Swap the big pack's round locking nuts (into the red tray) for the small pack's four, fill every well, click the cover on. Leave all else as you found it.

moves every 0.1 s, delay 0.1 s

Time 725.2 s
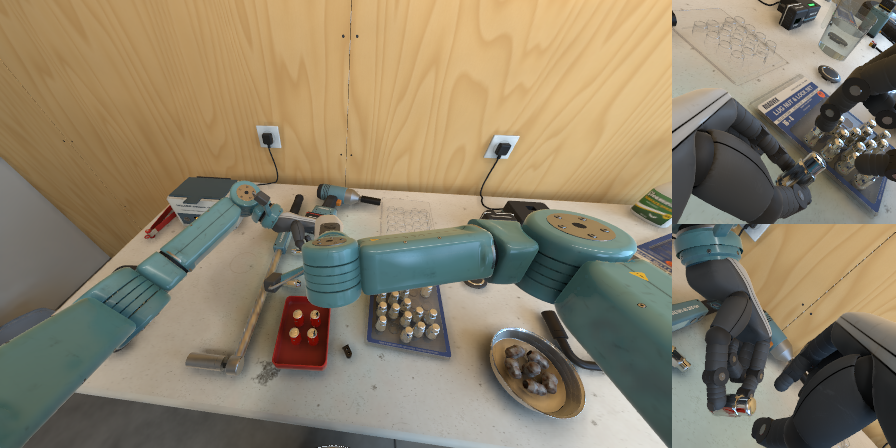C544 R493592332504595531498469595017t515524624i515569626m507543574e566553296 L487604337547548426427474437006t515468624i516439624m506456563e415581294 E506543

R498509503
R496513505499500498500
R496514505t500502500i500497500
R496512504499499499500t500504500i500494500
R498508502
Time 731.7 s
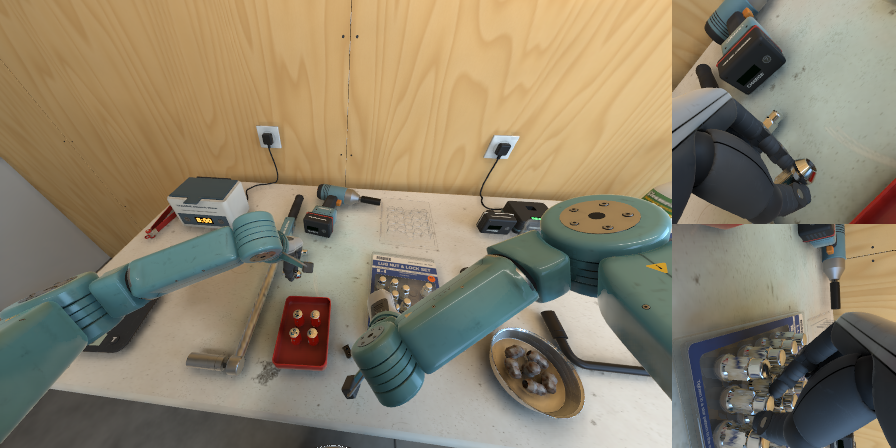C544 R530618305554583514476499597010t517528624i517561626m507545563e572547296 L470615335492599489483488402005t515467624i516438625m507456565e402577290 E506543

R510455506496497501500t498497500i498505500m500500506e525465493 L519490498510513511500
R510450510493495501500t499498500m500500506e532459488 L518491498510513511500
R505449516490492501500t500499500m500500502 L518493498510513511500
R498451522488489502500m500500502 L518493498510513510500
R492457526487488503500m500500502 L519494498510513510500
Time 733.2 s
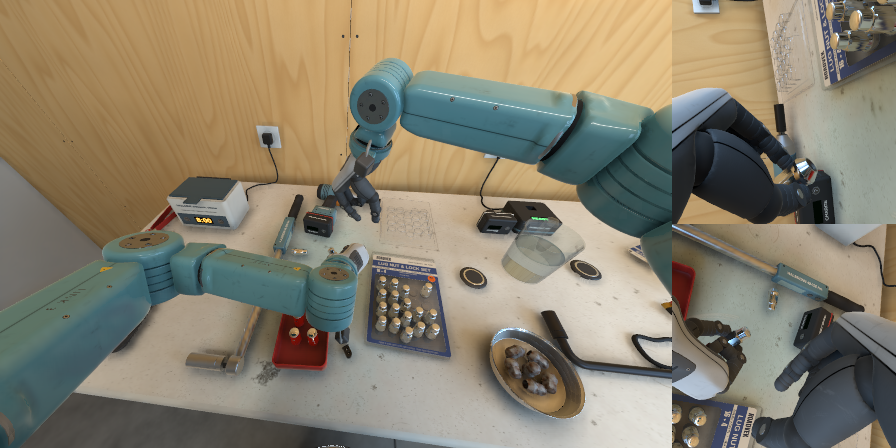C544 R508575340542589483427544552017t515525624i515569625m507544574e561527297 L499604335458565564419505442005t515467624i516438625m507455563e428568304 E506543

R477541509496495501500e470524503 L515501499509512509500
R490538501 L511503499507509507500
R500529496 L507504499504506505500
R504515496 L504502499502503502500
hold
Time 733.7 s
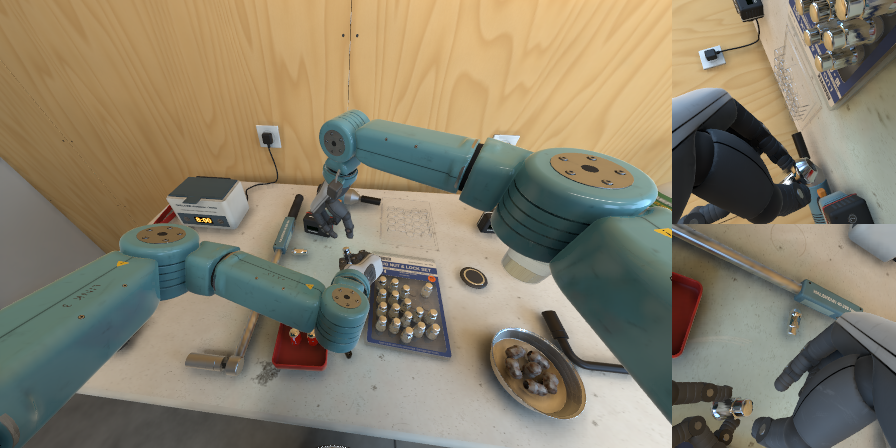C544 R500592342542589480423546545017t515525624i515569625m507544574e555536298 L505604335462550578410500457005t515467624i516438625m507455563e432567305 E506543

R500501500 L500500500
L500500500500500500500
L500500500
R503503498501500501500
R505506496503500502500
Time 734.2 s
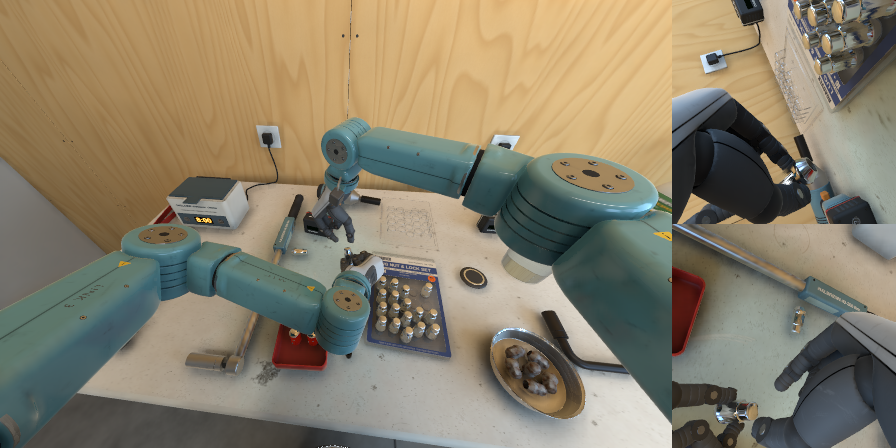C544 R500593342542589481423546545017t515525624i515569625m507544574e557536298 L505604335463550578410500457005t515467624i516438625m507455563e432567305 E506543

R506510494503500502500
R506512493502500502500t500501500i500498500 Lt503484495m500500499
R505511495t500504500i500496500
R503507497
R501504499i500496500
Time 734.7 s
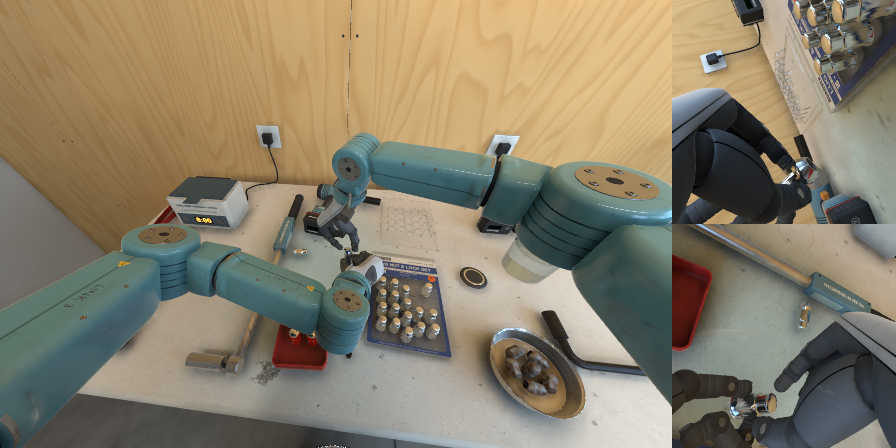C544 R503598339539591484422542547014t516527624i515567625m507544574e563539297 L505604335463550578410500457005t516467624i516438625m507455563e432567305 E506543

Rt500503500i500496500
Ri500496500
R500499500501500500500t499503500i500495500
Rt499503500i500495500
Rt500503500i500499500
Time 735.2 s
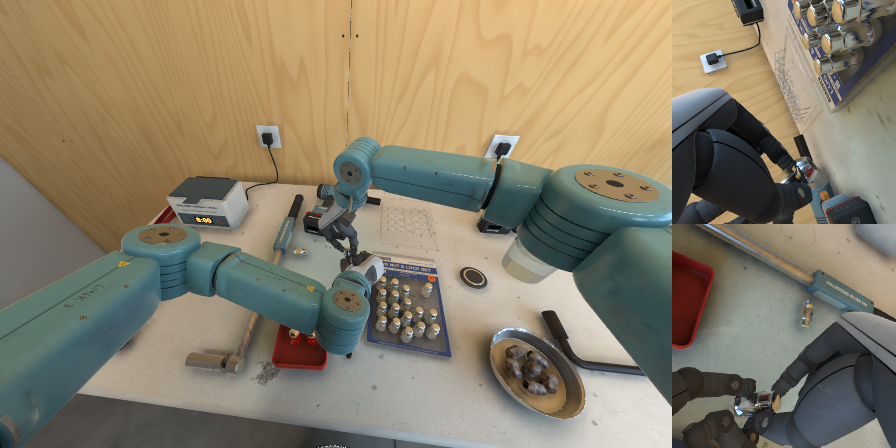C544 R503599339539591485422541547008t516530624i515562625m507544574e564539297 L505604335463550578410500457005t516467624i516438625m507455563e432567305 E506543

Rt500503501i500501500
Rt500502500i501495499
Rt501506498i502489497m500499497 Lt501488496i502513496
R500499500m500500497 L500498500t500496499i500505499
R500498500t500508497i501490497m500500497 L500497500t500501500i500499500
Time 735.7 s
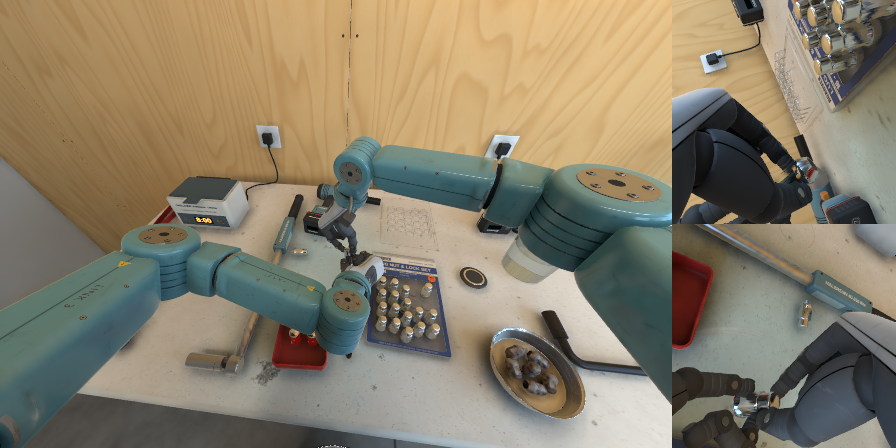C544 R503599339539591485422541547004t515532624i516559626m507544573e564539297 L505604335463550578410500457005t516467624i516438625m507455563e432567305 E506543

Rt500508498m500500497 Lt500501500i500499500
R500499500t500509498m500500497 L500499500t500502500i500499500
R499497501m500500497 L502497496t500502500i500498500
R499493503t501509498m500500497 L504494491t500506500i500495500m500500502
R501486508m500500497 L504493489500497500500t500508500i500493499
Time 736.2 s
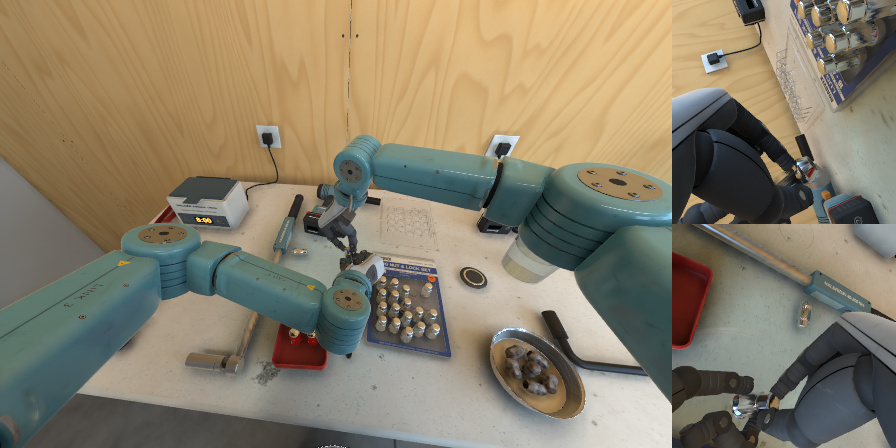C544 R503597339539591485422541547004t515532624i516559625m507544568e563538297 L506603334463550578410500457010t516470624i515435626m507455563e433566305 E506543

R505479513501500501500 L501495492499494499500t499502500i500500499m500502507
R517474514505498503500m500500497e516486497 L495501502498489497500t499502500i500499500m500502508e508503498
R531474512509497505500t501510497i501490497m500500497e537486493 L488507513498484496500m499501507e505505497
R543482503512496507500t502511496i502488496m500501498e559493486 L485511518498481496500m499499505e504507497
R550494491514495509500t502513496i502487496m500501499e574503476 L484512519497481496500m500500502
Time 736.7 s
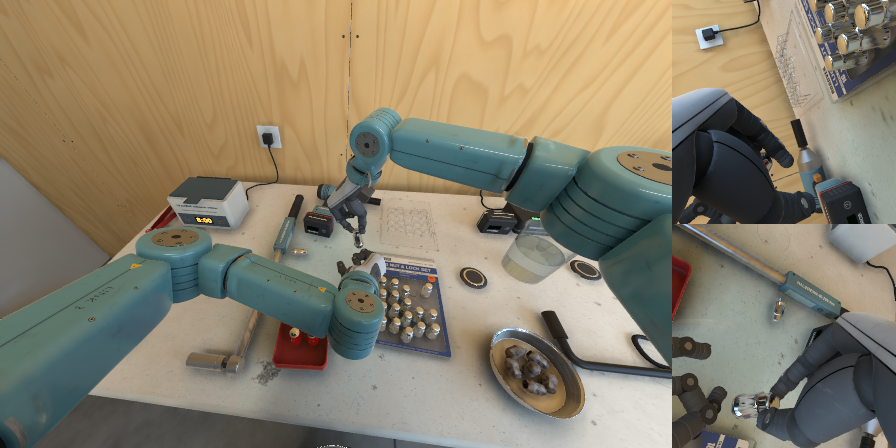C544 R512586346534594495419532548004t515533624i516559626m507544564e578533295 L503603334451554568420502440016t515475624i515431626m506457572e437569304 E506543

R551505481514494509500t502514496i503485495e577510466 L484511520497481496500m500499502
R548513473514494509500t502516495i503483494e570515459 L483510520498481496500
R543521469512495508500t502517494 L482511519498481496500
R538526466511495507500 L482511520497481496500
R530531464509496505500 L483511520497481496500
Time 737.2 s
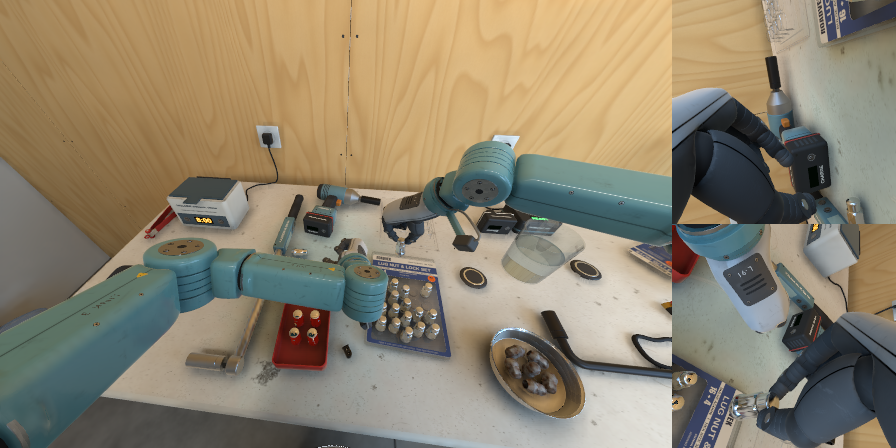C544 R537592334518596523411506545003t515533624i516558626m507545563e613541272 L492610344435561544446504416017t515475624i515430626m506456574e439573302 E506543

R522533464507497504500 L483511520498481496500
R512528472504498503500 L483511520498481496500
R505521480 L482511520498482496500
R502511490 L482511520498482496500
L482511519498482496500
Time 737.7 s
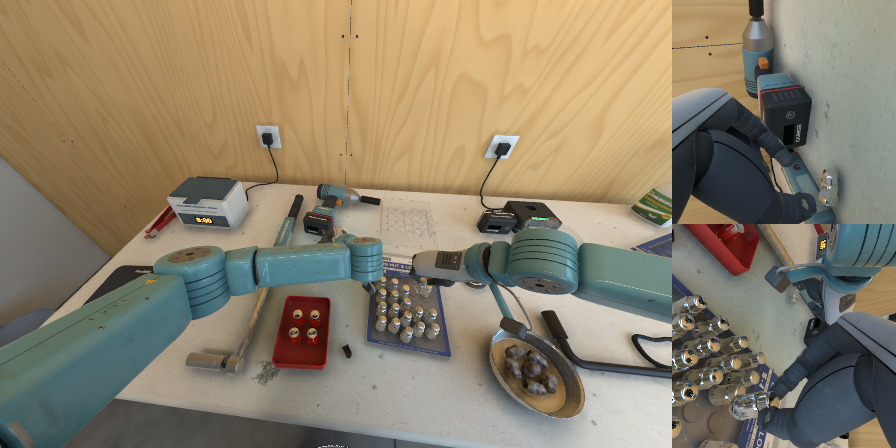C544 R545606320511594532409497541003t515533624i516558626m507545563e622548258 L483616354429568516480502402017t515475624i515430626m506456574e443575301 E506543

R500500500 L486509516498485496500
L489506512499489497500
L494503507
L498501502500499499500
L500500500500500500500
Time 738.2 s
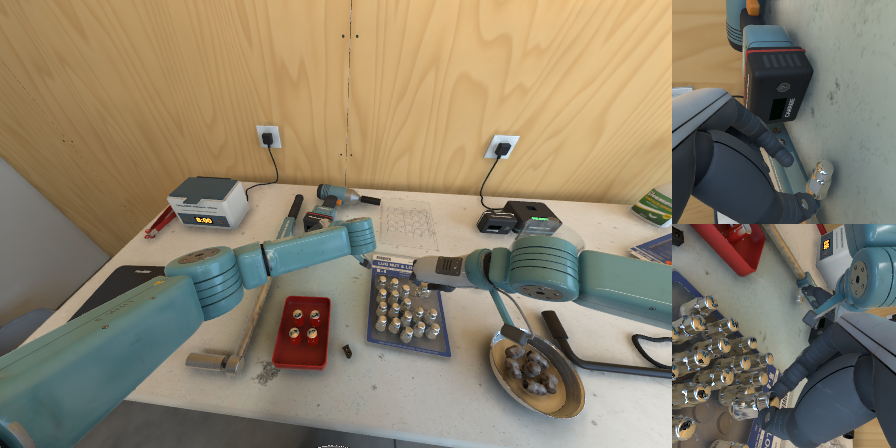C544 R545606319512594532409497541003t515533624i516558626m507545563e622548258 L477620359430572500500500400017t515475624i515430626m506456574e447575301 E506543

hold
hold
R501505501500498501500 L500505502500502499500
R501511501501497501500 L499511503500504497500
R501518500501497501500 L496516503500504497500
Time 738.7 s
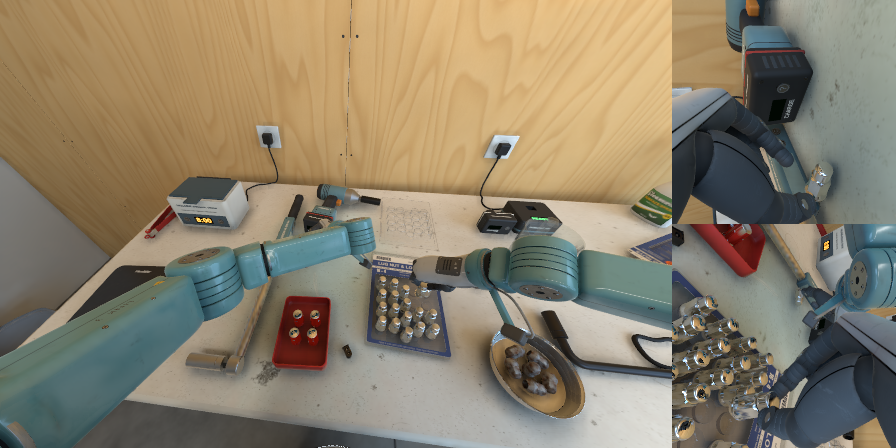C544 R545607320511594532408497540003t515533624i516558626m507545563e622549258 L477621360431572500499500400017t515475624i515430626m506456574e447575301 E506543

R500523500500497501500 L494517503500503498500t500497500i500503500
R500523500 L495513502t500495500i500505500
R500518500500499500500 L496508501t500495500i500506500
R500512500 L498504500t500495500i500506500e498499500
R500507500 Lt500496500i500506500e498497501
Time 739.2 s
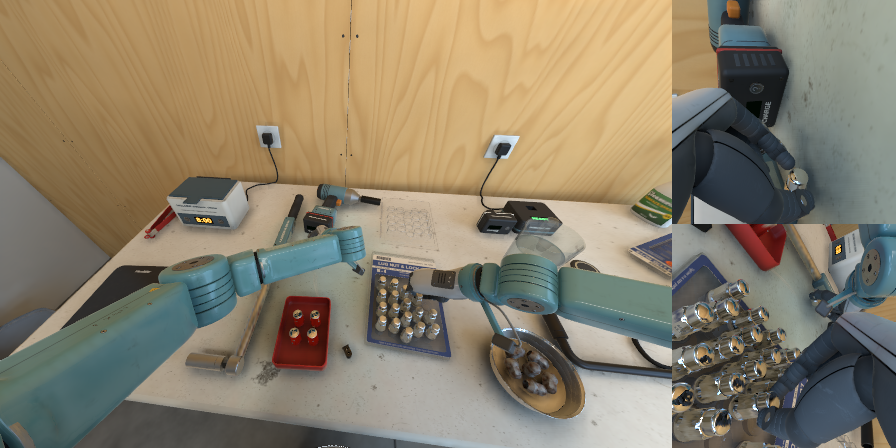C544 R545617320508594533407496536003t515533624i516558626m507545563e621553258 L475628361433574503495500400011t515471624i516434626m506456574e443578299 E506543

L500500500t499496500i500506500
Lt500496500i501506500
Lt500497499i501504499
Lt501491497i502510496m500500498
Lt502484494i503516493m500500497
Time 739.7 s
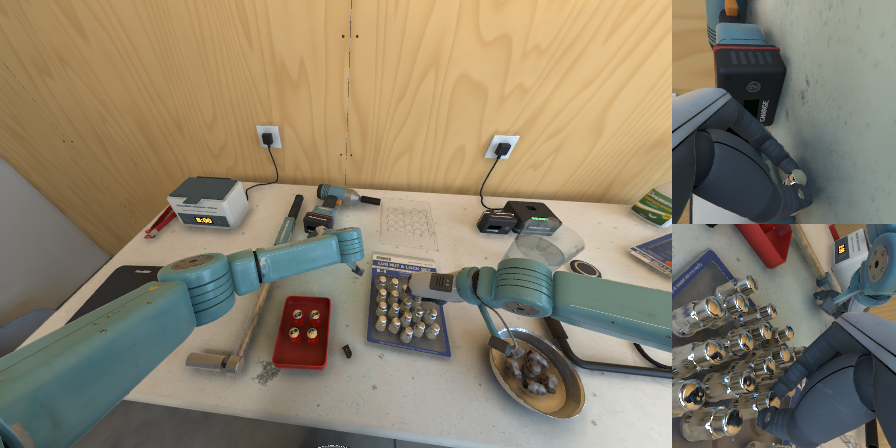C544 R545619320508594533407496536003t515533624i516558626m507545563e621554258 L475628361433574503495500400005t515468625i516440626m506456574e443577300 E506543

Lt502483494i502516494m500500497
R500500500t502512496i502487495 L500499500t502482494i502516494m500500497
R500501500t501504499i501496499 L500494500m500500497
Rt500499500i500501500 L501487499500501499500t502483495m500500497
Rt500499500i500501500 L507478496498502496500m500500497
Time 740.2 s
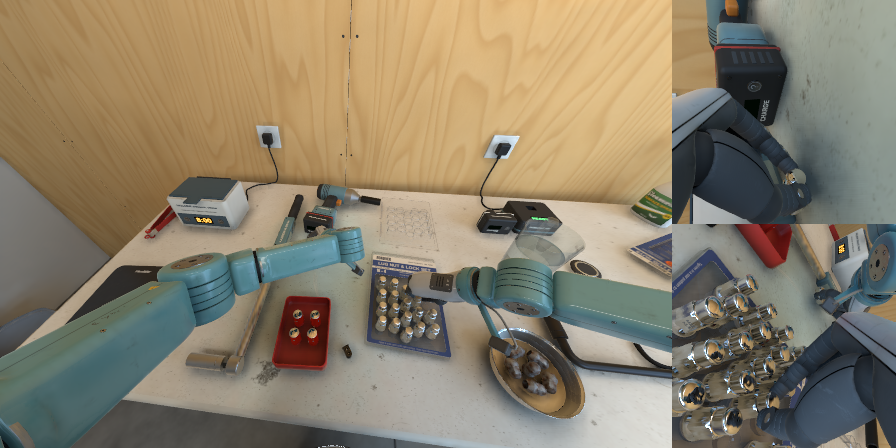C544 R545620320508594533407496536005t515532624i516559626m507545563e621554258 L475627361433574503495500400003t515467624i516441625m506456570e442577300 E506543

Rt500499500i500502500 L514472492496504493500
R500496499t500498500 L523474487494506488500m500500497
R501490499t500495500i499507500m500500502 L528480484493507485500
R507483499499501500500t500495500m500501504 L529484483492507484500
R517479499497501499500t500499500i499502499m500499506e508480492 L530486482492508484500m500500497
